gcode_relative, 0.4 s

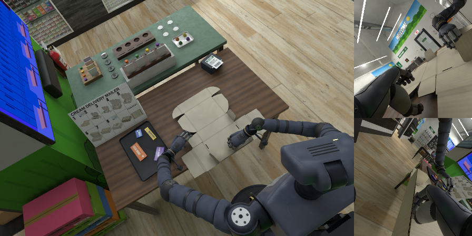R 429 -30 813, 11 17 -98, 6 98 18, 2, tips 15 39 124, 21 56 125, 4 56 126, -13 56 122, -28 58 110. L 616 191 846, 30 -58 -76, -21 74 -64, 63, tips 15 -8 124, 21 -86 125, 4 -86 125, -13 -87 122, -27 -89 109. Base. Camera 67 301 2111, 50 -9 -86, -49 -85 -19

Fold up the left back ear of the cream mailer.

T1 G91 G1 X-1.4 Y-0.4 Z-6.9 A0.1 B-5.0 C0.0 S2.6
T2 G91 G1 X-0.1 Y-18.5 Z-1.6 A0.0 B0.0 C0.0 S63.7
